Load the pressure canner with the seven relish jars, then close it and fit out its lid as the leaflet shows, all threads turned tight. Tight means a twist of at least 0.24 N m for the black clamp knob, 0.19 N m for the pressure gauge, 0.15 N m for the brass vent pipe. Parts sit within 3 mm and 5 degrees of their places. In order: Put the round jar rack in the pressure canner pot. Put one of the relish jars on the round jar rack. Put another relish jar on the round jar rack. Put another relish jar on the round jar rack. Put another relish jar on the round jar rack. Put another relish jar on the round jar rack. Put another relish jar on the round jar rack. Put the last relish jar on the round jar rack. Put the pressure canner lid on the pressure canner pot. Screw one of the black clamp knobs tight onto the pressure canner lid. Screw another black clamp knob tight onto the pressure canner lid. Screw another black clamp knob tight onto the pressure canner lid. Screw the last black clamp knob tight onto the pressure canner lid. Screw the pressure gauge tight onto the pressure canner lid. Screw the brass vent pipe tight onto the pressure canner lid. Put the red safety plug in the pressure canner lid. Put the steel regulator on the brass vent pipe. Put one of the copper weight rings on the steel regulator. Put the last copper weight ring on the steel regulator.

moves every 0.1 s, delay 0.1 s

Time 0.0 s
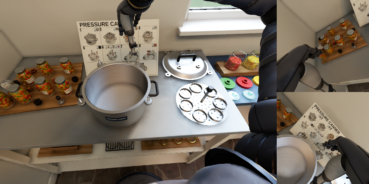C552 R495556347500600500465500594096t515488623i521606624m504606625r487607622l472604602e582524330 L387561292500600500535500406096t515512623i521394624m504394625r487393622l472396602e372531193 E480552

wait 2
Ri501500500r500489501l500498501
Ri502500500m501500500r500458494l502476507
Ri502500500m502500500r502437467l506446496
Rm502500500r503450448l507439468
Rl505462455
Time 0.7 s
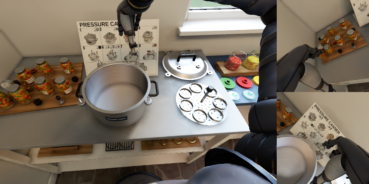C552 R495556347500600500465500594096t515488623i523605624m505606625r488562613l474576609e582524330 L387561292500600500535500406096t515512623i521394624m504394625r487393622l472396602e372531193 E480552

Rl501489465
Rl500501487
Rr500501495l501500495
Rl501501496 L503500501500501500500
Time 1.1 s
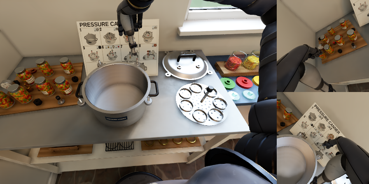C552 R495556347500600500465500594096t515488623i523606624m506606625r490539571l478538563e582524330 L387561292500600500535500406096t515512623i521394624m504394625r487393622l472396602e372531193 E480552

Rr500500498l501500498 L508500501500504500500
Rr500500499l500501499 L516499503500507500500
L523499505500511500500
L527499505500513500500
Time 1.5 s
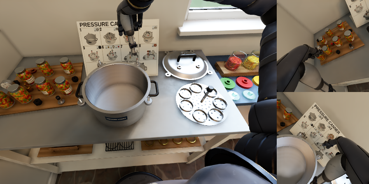C552 R495556347500600500465500594096t515488623i523606624m506606625r490540567l479539560e583524330 L392561293500600500528500404096t515512623i521394624m504394625r487393622l472396602e373526194 E480552

L528498505500513500500
L523498505500511500500
L516499504500508500500
L508500502500504499500
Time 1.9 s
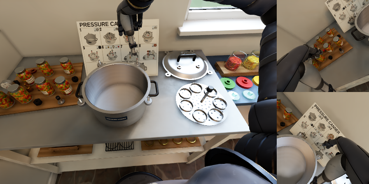C552 R495556347500600500465500594096t515488623i523606624m506606625r490540566l479539560e582524330 L402561295499600500512500401096t515512623i521394624m504394625r487393622l472396602e374521196 E480552

L503500500
hold
hold
hold
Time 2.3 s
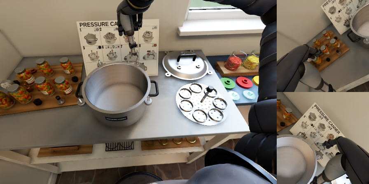C552 R495556347500600500465500594096t515488623i523606624m506606625r490540566l479539560e582525330 L404561295500600500509500400096t515512623i521394624m504394625r487393622l472396602e374520197 E480552

R501498500 L500498500
R500493500e500494500 L500493500e499495500
R500487500e500486500 L500487500e499488500
R500481499e500480500 L500481500e500481500
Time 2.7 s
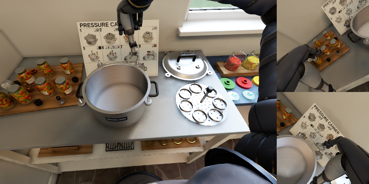C552 R495555347500600500465500594096t515488623i523606624m506606625r490540566l479539560e582525330 L404560295500600500509500400096t515512623i521394624m504394625r487393622l472396602e374521197 E480552

R500476499e500478500 L500476500e501478500
R500474500e499478500 L500474500e501477500
R500477500e500479500 L501477500e500478500
R500478500e500478500 L500478500e500478500
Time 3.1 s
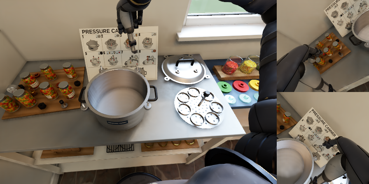C552 R495554347500600500465500594096t515488623i523606624m506606625r490540566l479539560e582524330 L404559295500600500509500400096t515512623i521394624m504394625r487393622l472396602e374520197 E480552

R500478500e500478500 L500478500e500478499
R500478500e500479500 L500478500e500479499
R500481500e500480500 L500481500e500480500
R500481500e501480500 L500481500e500480500
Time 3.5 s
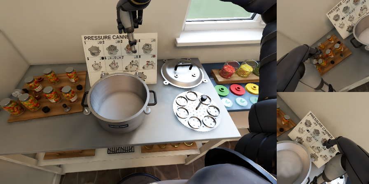C552 R495554347500600500465500594096t515488623i523606624m506606625r490540566l479539560e582525330 L404559295500600500509500400096t515512623i521394624m504394625r487393622l472396602e375520197 E480552

R501480500e501480500 L500480500e500480500
R501480500e500480500 L500480500e500480500
R500480500e500480500 L500480500e500480500
R500480500e500480500 L501480500e500481500
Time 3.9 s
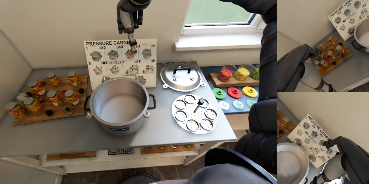C552 R495554347500600500465500594096t515488623i523606624m506606625r490540566l479539560e582524330 L404559295500600500509500400096t515512623i521394624m504394625r487393622l472396602e375519197 E480552

R500480500e500481500 L501480500e500481500
R500481500e500481500 L500481499e500482499
R500485500e500482501 L500484500e499483499
R500490499e501486501 L500490500e498487500
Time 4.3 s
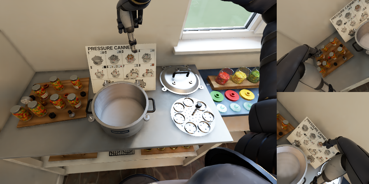C552 R495554347500600500465500594096t515488623i523606624m506606625r490540566l479539560e582525330 L404559295500600500509500400096t515512623i521394624m504394625r487393622l472396602e375520197 E480552

Le499493500
hold
hold
hold
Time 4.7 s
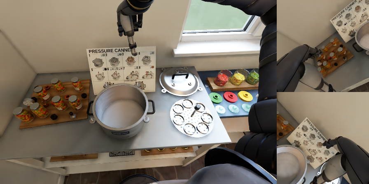C552 R495556347500600500465500594096t515488623i523606624m506606625r490540566l479539560e582525330 L404561295500600500509500400096t515512623i521394624m504394625r487393622l472396602e374520197 E480552

hold
B500500501
B500500505
B500500513
B500500523
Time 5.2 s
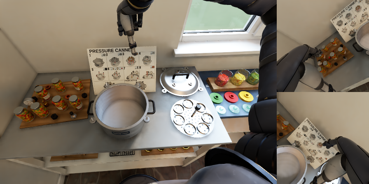C552 R495556347500600500465500594096t515488623i523606624m506606625r490540566l479539560e582524330 L404560295500600500509500400096t515512623i521394624m504394625r487393622l472396602e374520197 E480552

L499500499 B500500532
B500500539
R498500499 B500500546
L499500499 B500500553
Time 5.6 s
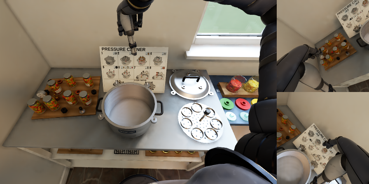C552 R494556347500600500465500594096t515488623i523606624m506606625r490540566l479539560e582524330 L404561295500600500509500400096t515512623i521394624m504394625r487393622l472396602e374520197 E480552

B500500560
R500499500 B500500566
L500499499 B500500571
R499499499 B500500575
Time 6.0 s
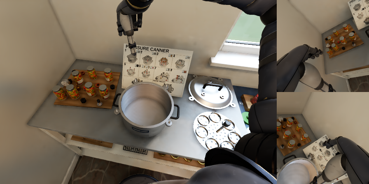C552 R494556347500600500465500594096t515488623i523606624m506606625r490540566l479539560e585524328 L403561295500600500509500400096t515512623i521394624m504394625r487393622l472396602e373521200 E480552

B500500579
L500500499 B500500582
L500500499 B500500583
B500500584
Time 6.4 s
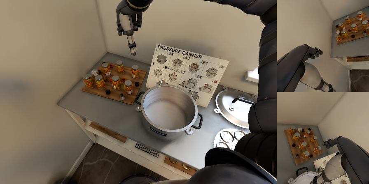C552 R494556347500600500465500594096t515488623i523606624m506606625r490540566l479539560e585524328 L404561295500600500509500400096t515512623i521394624m504394625r487393622l472396602e373521201 E480552

B500500585
B500500584
B500500582
B500500580
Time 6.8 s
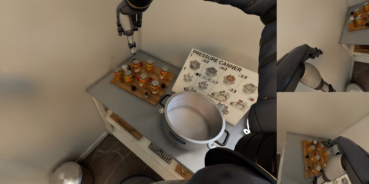C552 R494556347500600500465500594096t515488623i523606624m506606625r490540566l479539560e585524328 L404561295500600500509500400096t515512623i521394624m504394625r487393622l472396602e373521201 E480552

B500500577
B500500572
B500500566
B500500561
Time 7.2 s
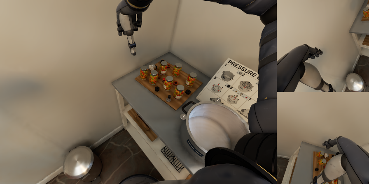C552 R494556347500600500465500594096t515488623i523606624m506606625r490540566l479539560e585524329 L404561295500600500509500400096t515512623i521394624m504394625r487393622l472396602e374521200 E480552

B500500555
B500500548
R501500500 B500500540
L501500501 B500500532
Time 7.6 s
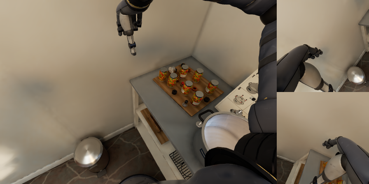C552 R494556347500600500465500594096t515488623i523606624m506606625r490540566l479539560e582524331 L404561295500600500509500400096t515512623i521394624m504394625r487393622l472396602e374521197 E480552

B500500524
R502500501 B500500516
R503500501 L502499501 B500500508
B507500502
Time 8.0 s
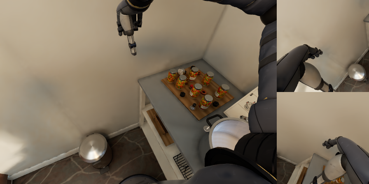C552 R495556347500600500465500594096t515488623i523606624m506606625r490540566l479539560e583524330 L404561295500600500509500400096t515512623i521394624m504394625r487393622l472396602e374521197 E480552

R501500500 B522500499
B538500499
B546500500
B544500500
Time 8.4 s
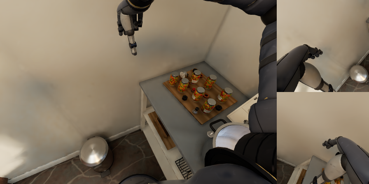C552 R494555348500600501465499594096t515488623i523606624m506606625r490540566l479539560e582525330 L404560296500600501509501400096t515512623i521394624m504394625r487393622l472396602e374521197 E480552

B533500500
B516500499
B503500493
B498500482
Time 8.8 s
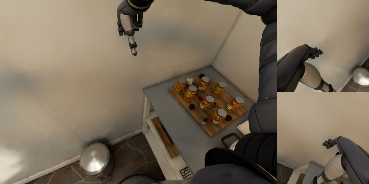C553 R496557345501600499465502594096t515488623i523606624m506606625r490540566l479539560e586524323 L405561293501600498509498400096t515512623i521394624m504394625r487393622l472396602e377522189 E480552

L507496484502501501500 B499500467
R505497493 B499500453
B500500442
B500500433
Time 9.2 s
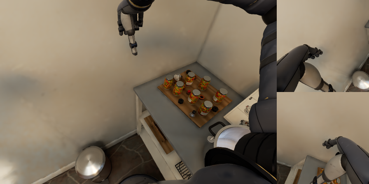C552 R495554348500600501465499594096t515488623i523606624m506606625r490540566l479539560e581525334 L404560296500600501508501400096t515512623i521394624m504394625r487393622l472396602e373521200 E480552

R496506513 B501500428
L500500502 B501500424
B500500424
B499500427
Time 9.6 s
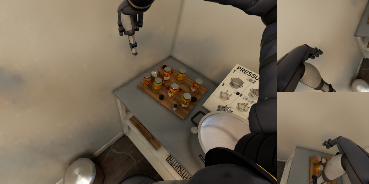C552 R495556347501600499465501594096t515488623i523606624m506606625r490540566l479539560e581524331 L404561295500600499508499400096t515512623i521394624m504394625r487393622l472396602e376520192 E480552

B499500433
B500500440
B501500451
B501500464
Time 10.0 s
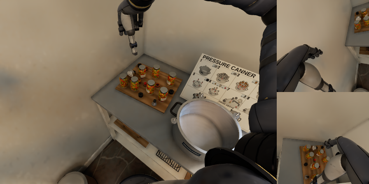C552 R495556347500600500465500594096t515488623i523606624m506606625r490540566l479539560e583525330 L404561296500600500508500400096t515512623i521394624m504394625r487393622l472396602e374520197 E480552

L500500497 B500500478
R501499497 B499500491
R499499497
hold
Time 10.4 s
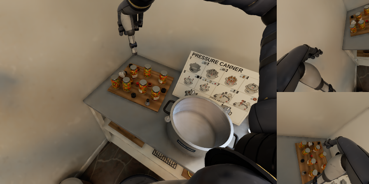C552 R495556347500600500465500594096t515488623i523606624m506606625r490540566l479539560e582525331 L404560295500600500508500400096t515512623i521394624m504394625r487393622l472396602e373520197 E480552

hold
hold
hold
hold
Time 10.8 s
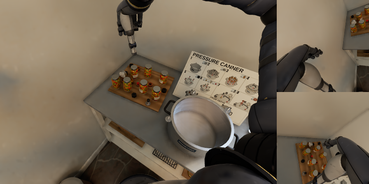C552 R495556347500600500465500594096t515488623i523606624m506606625r490540566l479539560e583525330 L404561295500600500508500400096t515512623i521394624m504394625r487393622l472396602e375520197 E480552

L501499498
hold
hold
hold
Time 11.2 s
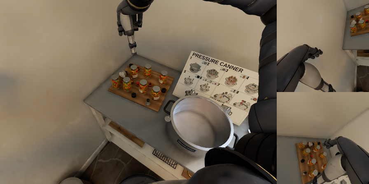C552 R495556347500600500465500594096t515488623i523606624m506606625r490540566l479539560e582525331 L404561295500600500508500400096t515512623i521394624m504394625r487393622l472396602e374521197 E480552

E491500
E468502
E435503
E401505
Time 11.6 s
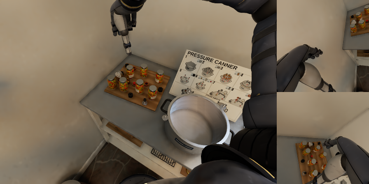C552 R482556346500600500455500590096t515488623i523606624m506606625r490540566l479539560e571524338 L398560284500600500518500402096t515512623i521394624m504394625r487393622l472396602e379521183 E474552

E374506
E360507
E360507
E375507
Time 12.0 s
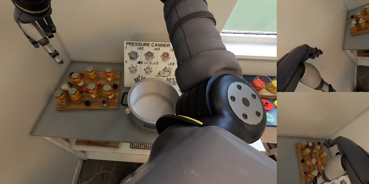C554 R426555318500600500415500553096t515488623i523606624m506606625r490540566l479539560e506524359 L386560221500600500567500426096t515512623i521394624m504394625r487393622l472396602e423520126 E442554

E403505
E439503
hold
hold
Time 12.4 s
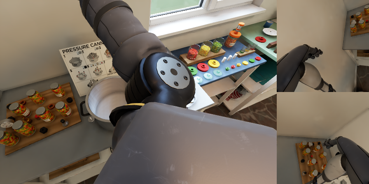C555 R403555289500600500403500523096t515488623i523606624m506606625r490540566l479539560e465524353 L396560185500600500587500452096t515512623i521394624m504394625r487393622l472396602e462520106 E423555

hold
hold
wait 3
R500501499
R501502498498500499500
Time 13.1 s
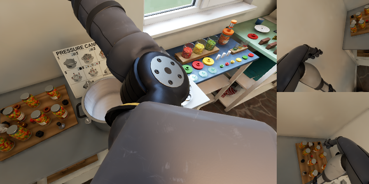C555 R401555287500600500402500520096t515488623i523606624m506606625r490540566l479539560e462524352 L397560182500600500589500454096t515512623i521394624m504394625r487393622l472396602e465520105 E422555

R503505495496500497500
R504507493493500496500
R506509490491501494500
R508511488489501493500
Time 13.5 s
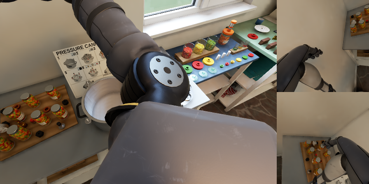C555 R403557284505600493402506520096t515488623i523606624m506606625r490540566l479539560e462525353 L397560182500600500589500454096t515512623i521394624m504394625r487393622l472396602e465520105 E422555

R509512484486501491500e496516502
R511513482484502489500e496520503
R513512479481502488500e497521503
R515510476479503486500e498523504
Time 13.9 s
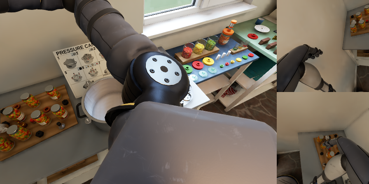C555 R408563275520593469406527519096t515488623i523606624m506606625r490540566l479539560e461533354 L397560182500600500589500454096t515512623i521394624m504394625r487393622l472396602e465520105 E422555

R518506472476503485500e498525503
R519501470474504483500e499526503
R520494468471505481500e501528504
R520487468468506479500e502529504
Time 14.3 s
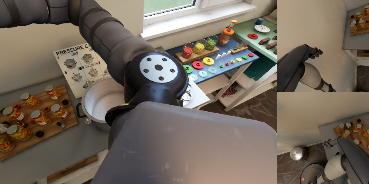C555 R417562261537567436417555509096t515488623i523606624m506606625r490540566l479539560e460544355 L397560182500600500589500454096t515512623i521394624m504394625r487393622l472396602e465520105 E422555

R519479470466507476500e503530502
R517471475465507473500e505534503
R514465482464508471500e508535503
R509459490463509468500e510538501
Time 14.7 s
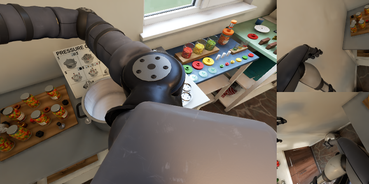C555 R425549249544511411443580482096t515488623i523606624m506606625r490540566l479539560e462557356 L397559182500600500589500454096t515512623i521394624m504394625r487393622l472396602e465520105 E422555

R503455499463509465500e512538500
R496455510462508462500e515537500
R489457521462507459500e518536500
R481460533462507457500e521536500
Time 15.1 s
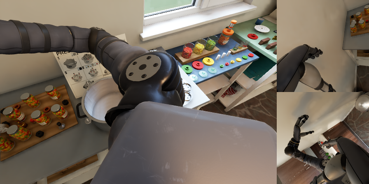C555 R422527253519444419484579441096t515488623i523606624m506606625r490540566l479539560e468573356 L397560182500600500589500454096t515512623i521394624m504394625r487393622l472396602e465520105 E422555

R475467544462506455500e524536499
R470477553461504454500
R467488561460502454500
R465501566459501453500
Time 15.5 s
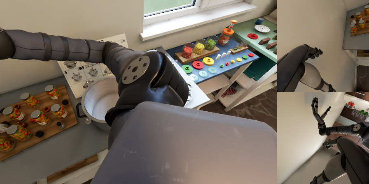C555 R410516272471415455517542411096t515488623i523606624m506606625r490540566l479539560e476583356 L397560182500600500589500454096t515512623i521394624m504394625r487393622l472396602e465520105 E422555

R465514570459499453500
R468527571459498454500
R473539569458498456500
R480549566457497457500
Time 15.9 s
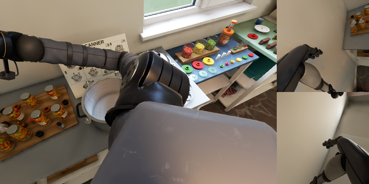C555 R394524303419442499523470408096t515488623i523606624m506606625r490540566l479539560e490594356 L397560182500600500589500454096t515512623i521394624m504394625r487393622l472396602e465520105 E422555

R487557561457496459500
R495562555457497461500
R503563551457498461500
R512559548459501463500e538505494
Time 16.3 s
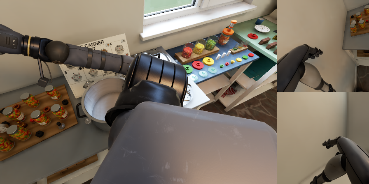C555 R388551328401503511491416446096t515488623i523606624m506606625r490540566l479539560e507600354 L397560182500600500589500454096t515512623i521394624m504394625r487393622l472396602e465520105 E422555

R519547544466505466500e532504493
R524536538475507470500e526503493
R528529534482508474500e523501495
R532527531485509476500e522499496
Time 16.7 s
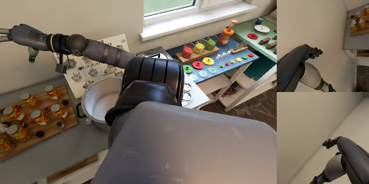C555 R399573348417556504444417491096t515488623i523606624m506606625r490540566l479539560e524601352 L397560182500600500589500454096t515512623i521394624m504394625r487393622l472396602e465520105 E422555

R537526530488511476500e523497496
R541525529490512476500e524494497
R544524527491512477500e524493498
R545521524492512479500
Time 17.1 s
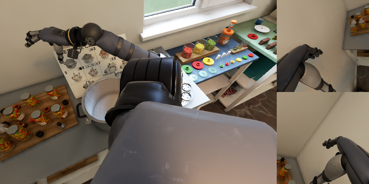C555 R414584359438578504422438512096t515488623i523606624m506606625r490540566l479539560e531600350 L397560182500600500589500454096t515512623i521394624m504394625r487393622l472396602e465520105 E422555

R545517521493512480500
R545514518494512481500
R544511515495512482500
R542509512496512483500e517487500
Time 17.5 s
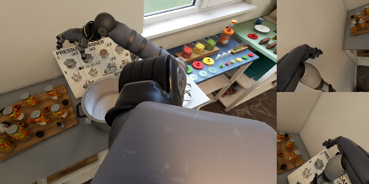C555 R434591367463593504412464532096t515488623i523606624m506606625r490540566l479539560e541597349 L397560182500600500589500454096t515512623i521394624m504394625r487393622l472396602e465520105 E422555

R539506510496511485500e516486501
R536504508497510486500e513488501
R532502507497509488500e511490500
R528501505498508489500e509489501
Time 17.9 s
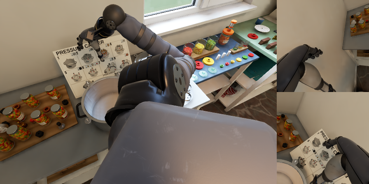C555 R452594371484599503413485547096t515488623i523606624m506606625r490540566l479539560e548592348 L397560182500600500589500454096t515512623i521394624m504394625r487393622l472396602e465520105 E422555

R525500504498507491500e508491500
R521499503498506492500e506493501
R517499502499505494500e505495500
R513500501500504495500e504496500
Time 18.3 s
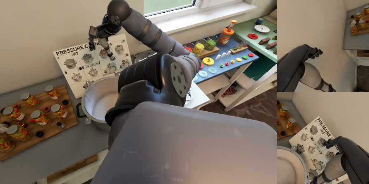C555 R463594373497600500418497557096t515488623i523606624m506606625r490540566l479539560e552589348 L397560182500600500589500454096t515512623i521394624m504394625r487393622l472396602e465520105 E422555

R508500500500503497500e503497500
R504499500
hold
hold
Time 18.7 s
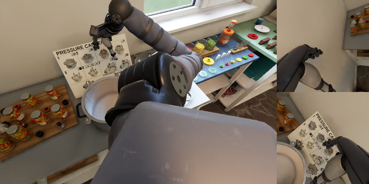C555 R466594373500600501419499559096t515488623i523606624m506606625r490540566l479539560e553588348 L397560182500600500589500454096t515512623i521394624m504394625r487393622l472396602e465520105 E422555

R509505501t500502501i500496501m500498500
R521511502499501500500t500510501i500486501m500489500
R537518503499502500500t500511501i500486501m500488500
R550523504500502500500t500513501i501489500m500488500
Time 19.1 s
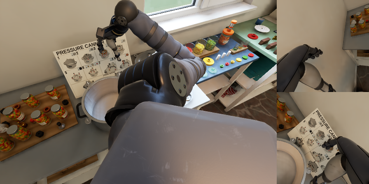C555 R472597373500600500420500560088t515494624i523595626m506599625r490540566l479539560e556591344 L397560182500600500589500454096t515512623i521394624m504394625r487393622l472396602e465520105 E422555

R559527505500503500500t500512500i501489500m500488500
R562528505500503499500t500512500i500489500m500488500
R562529505500503499500t500511500i500489500m500488500
R561529505500503500500t500511500i500495500m500488500
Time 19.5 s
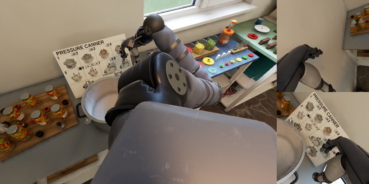C555 R499610376500600500423500563055t515511625i524580626m506582625r490540566l479539560e569600315 L397560182500600500589500454096t515512623i521394624m504394625r487393622l472396602e465520105 E422555

R561529506500503500500t500509500i500495500m500495500
R562529506500503499500t500503500m500496500
R562530506500503499500t500498500i500499500m500499500
R562530505500503500500t500508499i500495499m500494499r500500499l500500499
